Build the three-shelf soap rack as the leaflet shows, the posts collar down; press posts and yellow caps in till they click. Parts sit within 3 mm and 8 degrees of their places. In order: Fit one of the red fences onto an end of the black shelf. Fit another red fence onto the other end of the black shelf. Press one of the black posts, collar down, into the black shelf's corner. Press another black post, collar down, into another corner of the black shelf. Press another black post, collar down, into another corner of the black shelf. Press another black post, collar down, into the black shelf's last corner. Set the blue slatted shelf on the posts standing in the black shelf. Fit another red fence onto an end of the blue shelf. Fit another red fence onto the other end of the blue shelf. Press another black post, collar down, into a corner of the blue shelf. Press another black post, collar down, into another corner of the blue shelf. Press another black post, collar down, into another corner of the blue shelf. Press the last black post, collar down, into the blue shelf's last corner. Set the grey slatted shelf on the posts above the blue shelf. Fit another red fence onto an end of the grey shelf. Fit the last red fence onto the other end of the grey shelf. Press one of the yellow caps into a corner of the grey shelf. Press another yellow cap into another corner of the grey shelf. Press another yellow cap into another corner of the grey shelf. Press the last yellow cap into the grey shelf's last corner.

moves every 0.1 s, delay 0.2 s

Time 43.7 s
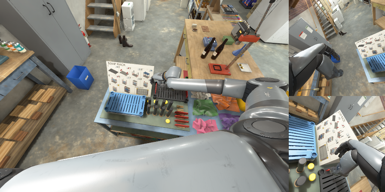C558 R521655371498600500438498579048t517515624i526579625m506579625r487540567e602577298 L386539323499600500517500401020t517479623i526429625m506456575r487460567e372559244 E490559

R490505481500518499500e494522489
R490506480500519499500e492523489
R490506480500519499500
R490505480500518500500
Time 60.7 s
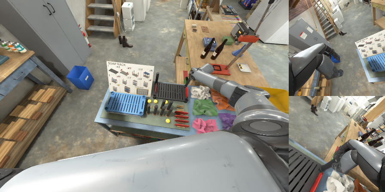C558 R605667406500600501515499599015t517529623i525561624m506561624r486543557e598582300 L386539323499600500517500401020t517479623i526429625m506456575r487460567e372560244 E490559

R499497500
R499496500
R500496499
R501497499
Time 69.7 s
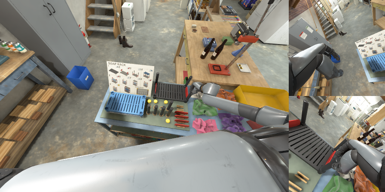C558 R599669368500600503506497600015t516529623i525559625m506561624r486543557e620574270 L386540323500600500517500401020t517479623i526429625m506456575r487460567e373560245 E490559

R501502499499500501500
R500499499
R500497499
R500496499 L500500500
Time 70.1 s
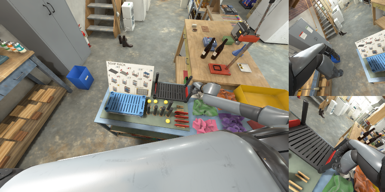C558 R598668366499600501506499600015t516529623i525559625m506561624r486543557e620572268 L386539323499600500517500401020t517479623i526429625m506456575r487460567e372560244 E490559

hold
hold
hold
hold
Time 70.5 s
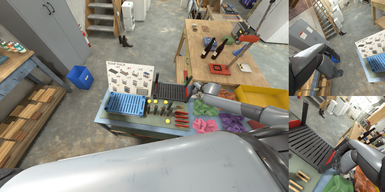C559 R598667366499600501506499600015t516529623i525559625m506561624r486543557e620572268 L386539323499600500517500401020t517479623i526429625m506456575r487460567e372560244 E490559

R501501500t503527491i499485494m500487494
R500504500t501509498i500495499m500495499
Rt500499500i500501500m500501500
R500502499t500499500
R500502499t500499499i500502499m500502499
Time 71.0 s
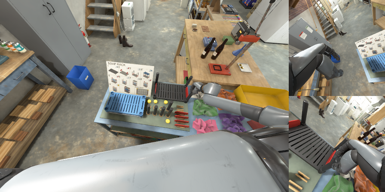C558 R598668366499600502506498600017t516527623i525559625m506562625r486543557e620573268 L386539323499600500517500401020t517479623i526429625m506456575r487460567e372560244 E490559

R500499499t500498500i500502500m500502500
R500494499t500495500i501507500m500505500r500499501e502493503
R500487500t501491501i501515500m500512500r500499505e504486502
R498476499t501488500i502516499m500515499r500498506e506478501
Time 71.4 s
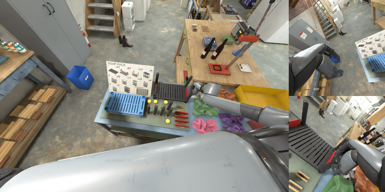C559 R598668366499600501506499600022t516525623i525563625m506565625r486543557e620571268 L386539323499600500517500401020t517479623i526429625m506456575r487460567e372560243 E490559

R493468497t501493500m500510500r500498506
R482473492500497500500t500497500i500504500m500504500r500499505
R471482486500494500500
R460489482499491500500r500500502
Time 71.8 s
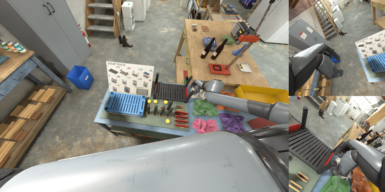C558 R596657365499600502506498600048t517514623i526579624m506579624r487540564e623561268 L386539323499600500517500401020t517479623i526429625m506456575r487460567e372560244 E490559

R453493478499489500500
R451497477499488500500
R450500476499487500500
R451506477500489500500e497515502
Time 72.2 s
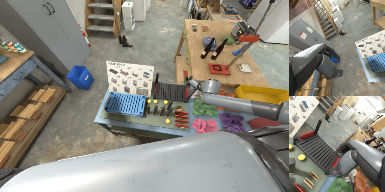C559 R578653356499600501491499600049t517514624i526579625m506579624r487540566e623560266 L386540323499600500517500401020t517479623i526429625m506456575r487460567e372560244 E490559

R455513478500491500500
R466520482499492500500
R478523488499494500500
R490520493500496500500
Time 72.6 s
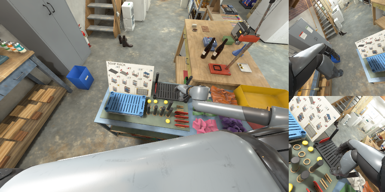C558 R557657346500600500475500597049t517514624i526579625m506579624r487540566e621569267 L386539323499600500517500401020t517479623i526429625m506456575r487460567e372560244 E490559

R497513497
R500508499
R500505500
hold
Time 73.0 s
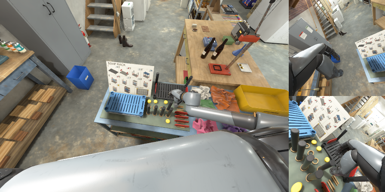C559 R553664344500600500470500596049t517514624i526579625m506579624r487540566e619575266 L386539323499600500517500401020t517479623i526429625m506456575r487460567e372560244 E490559

hold
hold
R501504500499501500500t500505500i500495500m500495500
R501509500
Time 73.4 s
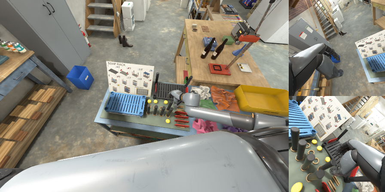C559 R553665344500600500471500596049t517514624i526579625m506579624r487540566e619576266 L386539323499600500517500401020t517479623i526429625m506456575r487460567e372560244 E490559

R500513500t500505500i499495500m500495500
R500515500t500504500i499494500m500495500
R500514500t500504500i499494500m500496500
R500510500t500504500i499494500m500495500
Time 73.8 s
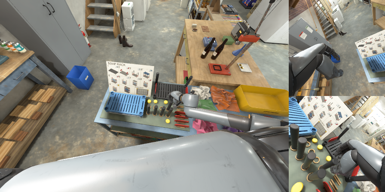C559 R553671344500600499471501596035t517520624i526571625m506572624r487540566e617580266 L386539323499600500517500401020t517479623i526429625m506456575r487460567e372560244 E490559

R501506500t500504500i499494500m500496500
R500503500t500504500i499494500m500496500
Rt500505500i499494500m500495500
Rt500505500i499493500
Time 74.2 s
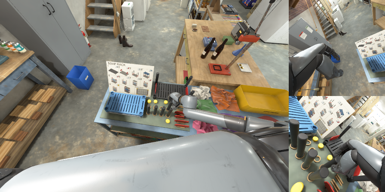C558 R553674344500600499471501596025t517525624i525564625m506568624r487540566e616582265 L386539323499600500517500401020t517479623i526429625m506456575r487460567e372560244 E490559

Rt500502500m500495500
Rt500499500i500499499m500495500
Rm500495500
R500496499t501510498i499493498m500498499
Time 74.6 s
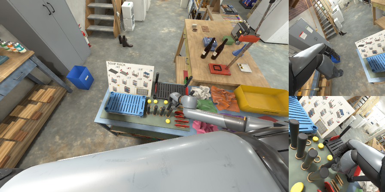C558 R553673344500600499471501596020t516525624i525560625m506562625r487540566e616582265 L386539323499600500517500401020t517479623i526429625m506456575r487460567e372560244 E490559

R500489499t502524493i499486496m500494496r500500498
R499479501t503530490i499484495m500491495r500500497
R496471502m500490495r500500497
R489468507500501500500t504527491m500489495r500500497
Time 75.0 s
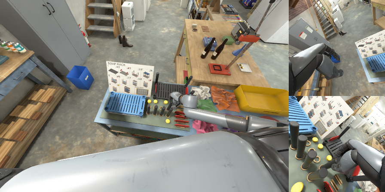C559 R553669344500600499471501596016t515528623i525559625m506562624r487540565e618579266 L386539323499600500517500401020t517479623i526429625m506456575r487460567e372560244 E490559

R481469513500502500500t505526491r500500497e499492516
R474473521500502500500r500500497e492502524
R469479529500503500500e486513527
R467489535500503500500i499484494r500501497e478522531
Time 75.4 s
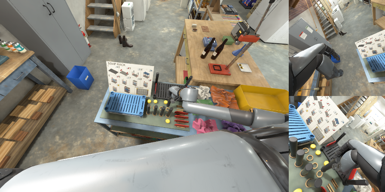C558 R546656350500600499474501596016t515528623i525559625m506562624r487540561e617575273 L386539323499600500517500401020t517479623i526429625m506456575r487460567e372560244 E490559

R467497538500502500500t505528490i499483493e473525531
R470505538501502500500t505529489i499482493m500488494r500501498e469524530
R473510537501503500500t506533487i498481492m500486494r500501499
R478513530t506536485i498479491m500485493r500501499
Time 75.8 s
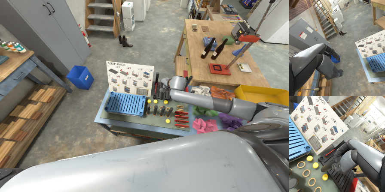C559 R531654366500600499477501597016t515528623i525559625m506562624r487541558e606585286 L386539323499600500517500401020t517479623i526429625m506456575r487460567e372560244 E490559

R484514523501501501500r500501499
R492513512
R498509504t507535485
R501506500
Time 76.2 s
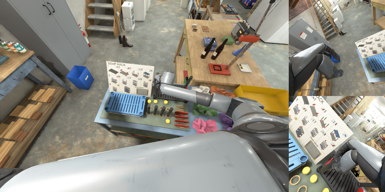C559 R524660376499600499479500598015t515529623i525559625m506562624r486543557e596592293 L386540323499600500517500401020t517479623i526429625m506456575r487460567e372560243 E490559

R501504499
R501502500
hold
hold
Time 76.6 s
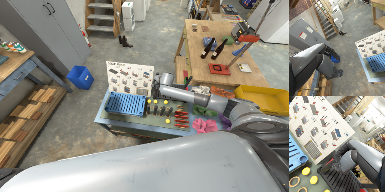C558 R524662376499600500479500598015t516529623i525559625m506562624r486543557e595593293 L386540323499600500517500401020t517479623i526429625m506456575r487460567e372560244 E490559

hold
R500502500500500501500
R500505500500500502500
R500507500
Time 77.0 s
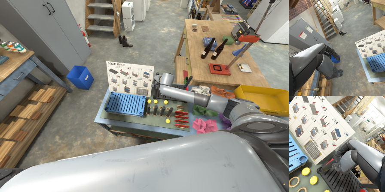C559 R524662376499600500479500598015t516529623i525559625m506562624r486543557e595593292 L386540323499600500517500401020t517479623i526429625m506456575r487460567e372560244 E490559

R500508500501500501500
R500510500
R500510499500500501500
R500512500
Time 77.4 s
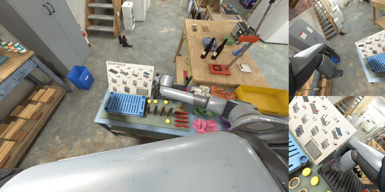C559 R524666376497600501479499598015t516529623i525559625m506562624r486543557e594595291 L386540323499600500517500401020t517479623i526429625m506456575r487460567e372560244 E490559

R500514500
R500513499
R502515498t507534485i498478490
Rt505535485i498479491
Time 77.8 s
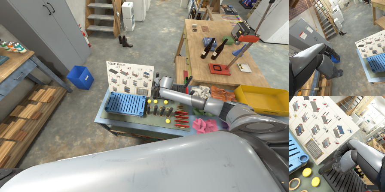C558 R524669377496600501479498598015t516529623i525559625m506562624r486543557e592596292 L386540323499600500517500401020t517479623i526429625m506456575r487460567e372560244 E490559

hold
R502509499
R502504499e503498501
R501500499
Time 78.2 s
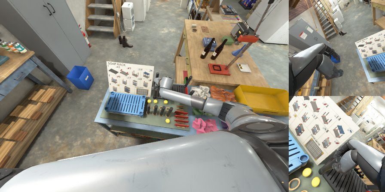C558 R524669378496600501479498598015t515529623i525559625m506562624r486543557e592596292 L386540323499600500517500401020t517479623i526429625m506456575r487460567e372560245 E490559

R501497499
R500495499
R500494500
hold
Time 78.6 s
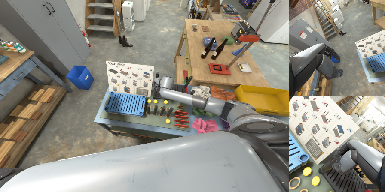C559 R524668376496600500480499598015t515529623i525559625m506562624r486543557e593595291 L386539323499600499517500401020t517479623i526429625m506456575r487460567e372559243 E490559

hold
hold
R499498500
Rt504527490i499484494m500488494 L500501500
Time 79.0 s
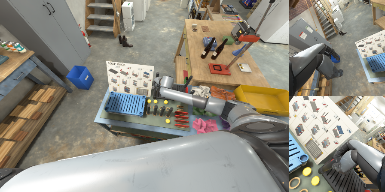C559 R524667376496600500480499598015t515529623i525559625m506562624r486543557e593595291 L386539323499600500517500401020t517479623i526429625m506456575r487460567e372560244 E490559

R500501499t501510497i500495498m500496498 L501505500500501500500
R500504499t500499500i500501500m500501500 L502511501500502500500e500504493
Rt500499500i500501500m500501500 L504522504500505500500e499503482
Rt500499500i500501500m500502500 L507533506500507500500e499504476
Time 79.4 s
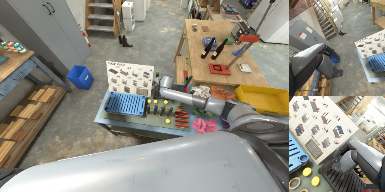C559 R524668376496600501479499598018t515527623i525560625m506563625r486543557e593595291 L387542324499600500515500401020t517479623i526429625m506456575r487460567e372561242 E490559

Rt500499500i500502500m500502500 L509542508500508500500e502516482
R501498500t500496500i501506500m500505500r500499502 L510548510500509500500e505526488
R501493500t501493500i501514499m500510500r500499505 L511551511500510500500e507528490
R500488500t501496500i501510499m500507500r500499505 L510552510500510500500e509528490
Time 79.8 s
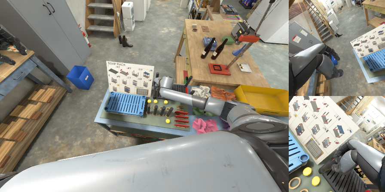C558 R524668377496600501479498598024t515525623i525564626m506566625r487542557e593595292 L390559327499600499503499400020t517479623i526429625m506456575r487460567e373567235 E490559

R499480500i500505499m500502500r500499506 L510551508500509500500e511531492
R498475500500501500500t501500500m500499500r500499505 L511550507501509500500
R496482501500504500500i500499500r500499504 L511551507501509500500
R493493502500507499500 L510551506500508500500
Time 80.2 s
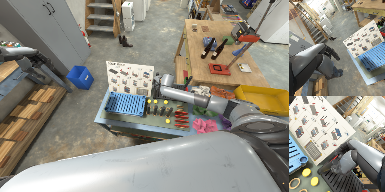C558 R523659377496600501481498598035t516521623i526573624m506572625r487540565e596592292 L396585331499600500486500401020t517479623i526429625m506456575r487460567e377579231 E490559

R486504504499511499500t500501500 L510552506500507500500
R481510505499515500500 L510552506500506500500
R479513504499517499500 L509552505500506500500
R480513502500518499500e468515507 L510552504500506500500
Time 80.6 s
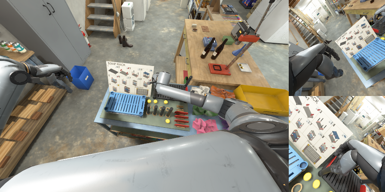C558 R518660378497600500496500600034t516521623i526572625m506572625r487540566e588597294 L400605334499600499477499403020t517479623i526429625m506456575r487460567e381586227 E490559

R481514500500519499500e468513505 L510551503501505499500
R483516498500519499500e466513503 L510551502501505500500
R484517496500518499500 L511552502500505500500
R486519495500518499500 L511552503500505500500
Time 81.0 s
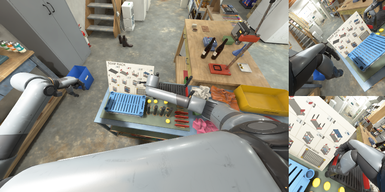C558 R509668378498600500528500596034t516522623i526572625m506572625r487540566e574603296 L405631335500600499467499405020t517479623i526429625m506456575r487460567e385592225 E490559

R487520493500518499500 L510551503501505500500
R488520491499518499500 L510551502501505500500
R490520490499518500500 L510551502500505500500
R491521489500517500500 L510551502500505500500
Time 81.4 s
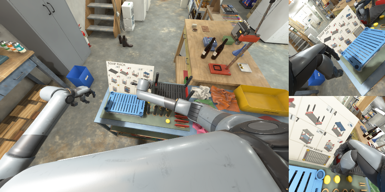C559 R504676375500600500550501586034t516522623i526572625m506572625r487540566e559607295 L409651336500600500461500408020t517479623i526429625m506456575r487460567e391598226 E490559

R494519490500514499500 L510551502500505500500
R497515493500510499500 L509550502500505500500
R499512496 L507545501501504500500
R499510498500501500500 L505538501
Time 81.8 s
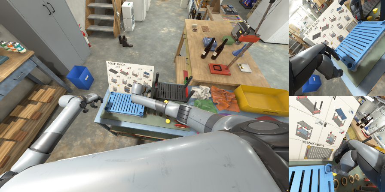C558 R501684371500600500568500573034t516522623i526572625m506572625r487540566e548609294 L413674337500600499454499411020t517479623i526429625m506456575r487460567e396604232 E490559

R500507499 L502525500
R500503500 L501513500
R500501500 L500507499
L500504499
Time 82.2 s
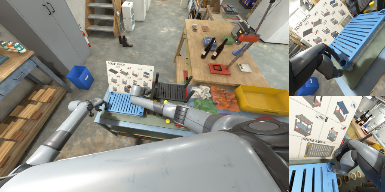C559 R501687371500600500569500573034t516522623i526572625m506572625r487540566e546609293 L415686338500600500452500412020t517479623i526429625m506456575r487460567e399607235 E490559

hold
hold
hold
R500501500499500500500t500505500i500495500m500494500 L500501499t500495500i500506500
R499502500t500510500i499489500m500489500 L501502497500501500500t500489500
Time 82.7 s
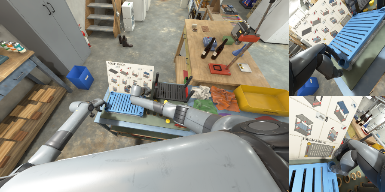C559 R501687371500600500569500573034t516522623i526572625m506572625r487540566e546609293 L415687338500600500452500412020t517479623i526429625m506456575r487460567e399607235 E490559

R499502500t501508499i500496500m500496499 L501503497i500506500
R500503499500500501500t501500500i500499500m500498500 L500503499t500496500i500506500
R500506499t500502500i500497500m500497500 L501506500t500501500i500502500
R500508500t500501501 L501508500t500494498i499508497m500500499r500500498
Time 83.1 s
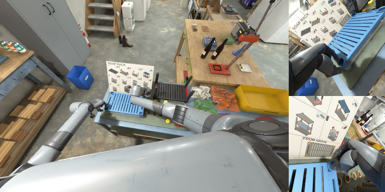C558 R501688371500600499569501573020t517530623i525566625m506565624r487540566e545609294 L415688337500600500451500413006t517469624i525436625m506456575r487460567e400607234 E490559

R499507500t500503501 L500508500t500499500i500502500m500500501r500500499
R500507500t501508498i500495499m500495498 L500508500t500497499i500504499m500501500
R501505500t502519494i499490497m500491496r500500497 L500505500t501492498i500509497m500500497r500500498
R500503500t499500500i500501500m500501500r500500501 L500503500t500501501i500498501m500499500r500500501
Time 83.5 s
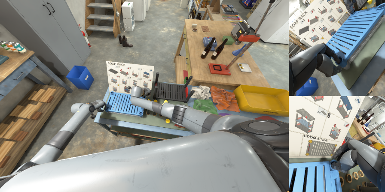C559 R501691371499600499569501573012t517533624i525561625m506560624r487540566e543608293 L415692337500600500451500413002t517467623i525441624m506456575r487460566e401608236 E490559

Rt499493502i500504501r500500501 Lt500500501i500500501m500500501r500500501
Rt499491502i500505501m500506502 Lt499505502i500495502m500500502
Rt500496501m500502501 Li500497500
Rt500499500 Lt500502500
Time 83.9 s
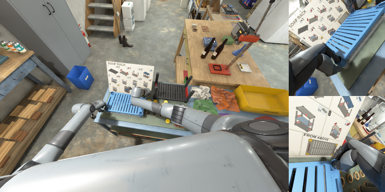C558 R501692371499600499569501573012t517533623i525561624m506561624r487540566e542608293 L415693337500600500451500413000t517466623i524442625m506456575r487460566e401608236 E490559

Rt500504500i500498500m500498500 Lt500496500i500504500
R500501499t500506500i500496500m500495500 L500501500t500494500i500504500
Rm500495500 Li500505500
R500501500t500505500i500496500m500495500 L501501500t500494500i499505500
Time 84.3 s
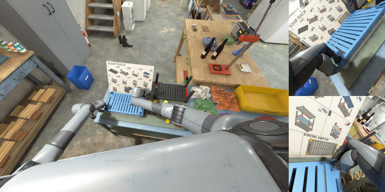C558 R501692371499600499569501573009t517534624i525560624m506560625r487540567e542608293 L415693337500600500451500413000t517464624i524443625m506456575r487460566e401608236 E490559

Rt500505500i500496500m500495500 Lt500495500i499505500
Rt500505500i500496500m500497500 Lt501494498i500506498
Rt500500499m500500499 Lt503480491i499518490m500500497r500500498
Rt502513495i500494497m500493496r500500499 Lt505469484i498529482r500500497
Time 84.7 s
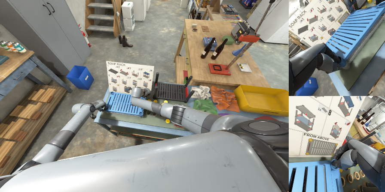C558 R501693371499600499569501573000t517539624i524556625m506555625r487540567e542608293 L415693337500600500451500413000t516461624i524446626m506456575r487460566e401608236 E490559

Rt504526488i499488494m500487493r500500497 Lt506467482i498531480m500500497r500500497
Rt504527487i499488494m500486493 Li498531480m500500497r500500497
Rt503523489i499489495m500488494r500500497 L500500500500501501500m500500497r500500497
Rt503523490i499489496r500500497 Lm500500497r500500497
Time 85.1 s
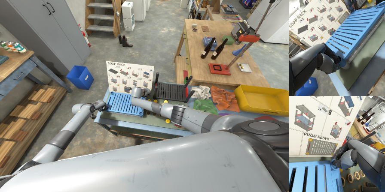C559 R501693371499600499569501573000t517541623i524555624m506554624r487540564e542608293 L415693337500600500452500412000t515458623i524447624m506456570r487459562e401608236 E490559

Rr500500497 Lm500500497r500500497
Rr500500497
Lm500500497r500499497
R500497500r500501497 L499497500
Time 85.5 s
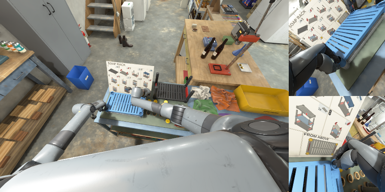C558 R501693371499600499569501573000t516541623i524555624m506554624r487540560e542608293 L415693337500600500451500413000t515458623i524447624m506456567r487459559e401608236 E490559

R500492500 L499493500
R501483500e511499503 L500484500500500500500t508468483m500499498r500499499
R502473501r500501499e516499504 L501473500
R503463501t504526487i499487494m500487493e518499503 L502462500
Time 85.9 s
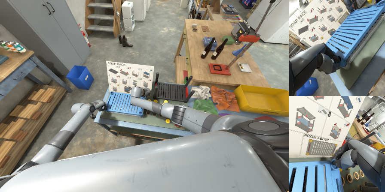C559 R501688370499600499569501573000t516541623i524555624m506554624r487541557e545608293 L415688337500600500452500412000t515458623i524447624m506455564r487458557e400607235 E490559

R504455501t505529485i499485493m500485492r500501499e519499503 L503455500
R506449502t506532483i499484492m500484491r500501499e519498504 L505451502
R509448503500501500500e518497505 L507450503
R513450505e518496506 L512450505e493495500
